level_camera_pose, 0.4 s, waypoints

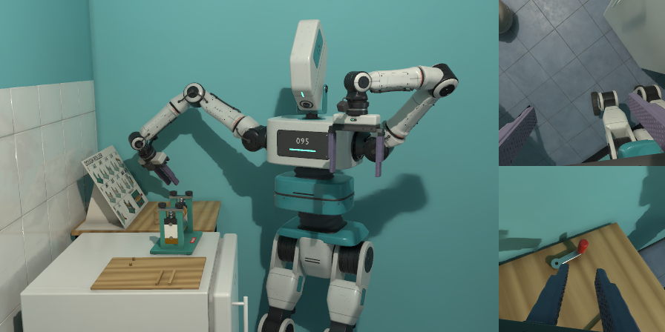R -340 493 2293, 45 76 46, 80 -12 -59, 37. L 308 309 1570, 0 100 0, -86 0 50, 128. Base. Camera 607, 0 18 98, 100 1 0
R415623823545576546580488441037 L577577643500600500414500550128 B500500500

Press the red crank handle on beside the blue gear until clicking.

R414631838557571542560500420037
